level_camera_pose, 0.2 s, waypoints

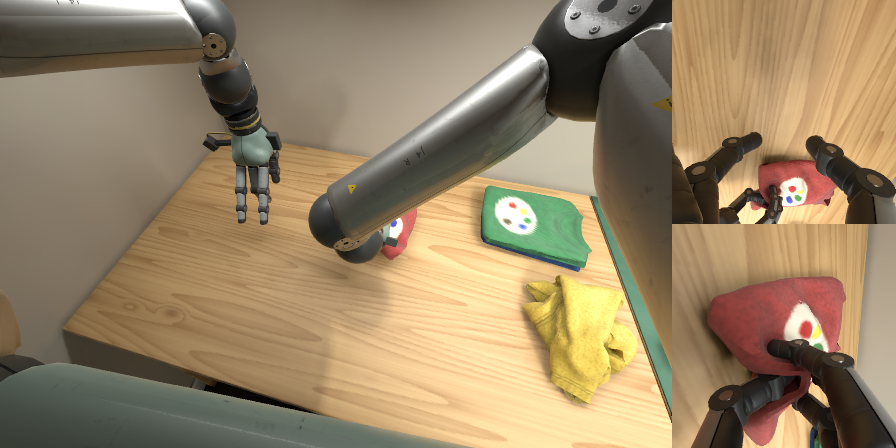R 89 536 394, 24 76 61, 27 -65 71, 0, tips 0 3 140, 23 -5 141, 0 18 150, -23 -6 141. L -141 446 450, 13 99 -3, 17 0 98, 41, tips 0 30 145, 23 -103 129, 0 -29 147, -23 -103 129. Base. Head 10 52. Camera 599, 0 79 61, 100 0 0
R522634349524576561527435571000t500500500i500500500m500500500r500500500 L465612362513599497517500598041t500500500i500500500m500500500r500500500 B500500500 E500500

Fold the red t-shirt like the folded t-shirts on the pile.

R521636345524575561527434570000t500516489i500498499m500472489r500498498
